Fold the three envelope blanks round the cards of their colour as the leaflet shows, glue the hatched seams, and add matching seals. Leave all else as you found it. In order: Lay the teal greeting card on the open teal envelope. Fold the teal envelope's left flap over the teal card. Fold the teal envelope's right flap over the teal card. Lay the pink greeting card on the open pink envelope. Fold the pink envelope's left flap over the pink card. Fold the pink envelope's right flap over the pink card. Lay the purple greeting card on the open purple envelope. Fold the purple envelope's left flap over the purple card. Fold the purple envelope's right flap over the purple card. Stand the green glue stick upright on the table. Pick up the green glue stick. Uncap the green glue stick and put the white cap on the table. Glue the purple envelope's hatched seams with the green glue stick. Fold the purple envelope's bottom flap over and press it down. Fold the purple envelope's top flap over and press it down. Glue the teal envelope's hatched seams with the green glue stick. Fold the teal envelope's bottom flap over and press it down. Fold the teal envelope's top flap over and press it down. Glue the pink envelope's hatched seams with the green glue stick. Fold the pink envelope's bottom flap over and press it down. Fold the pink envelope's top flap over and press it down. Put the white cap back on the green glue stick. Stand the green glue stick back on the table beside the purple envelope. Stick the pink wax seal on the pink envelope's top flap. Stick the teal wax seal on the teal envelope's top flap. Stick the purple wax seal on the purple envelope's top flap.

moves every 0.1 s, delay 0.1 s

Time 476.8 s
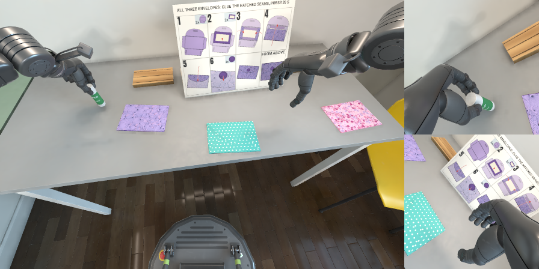C558 R555582333499600500450500586058t515510625i520585626m505580625r488583621l473585609e629535261 L406599358500600503531503405016t516470624i524439625m506438625r489457556l478458551e372544265 E500549

R501499499500500499500t500482498i496515498m502473458r502465452l506456463 L501498499500500501500
Rr502480461l503474454
R500499499500500500500i499503499l501492469 L500499500500500500500
Rm500500494r500500495l500501486 L500499500
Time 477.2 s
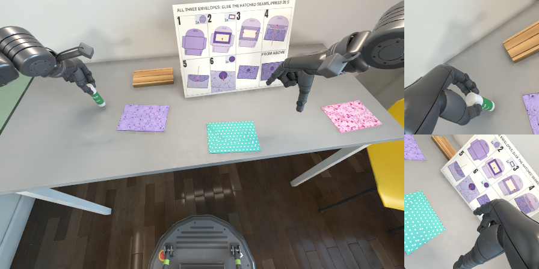C558 R556582333500600500450500586070t515489623i515604624m506544581r490540576l479538575e629535261 L406599357499600503531503405016t516470624i524439625m506438625r489457556l478458551e372544265 E500549

Rr500500495l500501495
Rt501505501i500494501r500501495 L501503499
Rt500511502i500489502 L501511500498500500500
Rt500512501i500489501 L501514500
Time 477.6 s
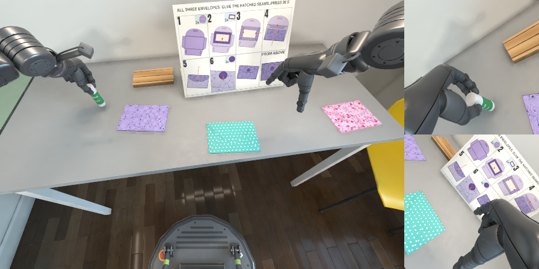C558 R555582333500600500450500586070t515489623i515604624m506544575r490540568l478539560e629535261 L406600358500600503531503405016t516470624i524439625m506438625r489457556l478458551e372544265 E500549

Rt500511499i500488495 L500510500t501480493m500509496
Rt500510494i500489490 L500505499
Rt500511487i500488484
Rt501511484i501489487
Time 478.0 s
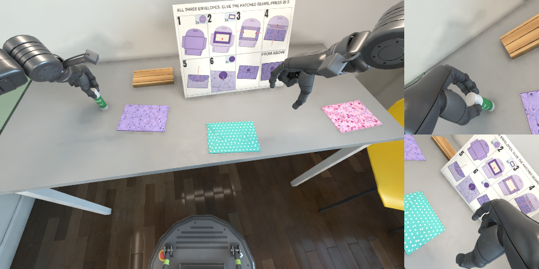C558 R555582333500600500450500586046t515504623i515586621m506544575r490540566l478539560e629535261 L406604358500600501531501405016t516470624i524440625m506438625r489457556l478458551e373545266 E500549

Rt501510487i501490492 L500501499
Ri501497497
Ri501497499 L500499499
Rt500503500i500499500
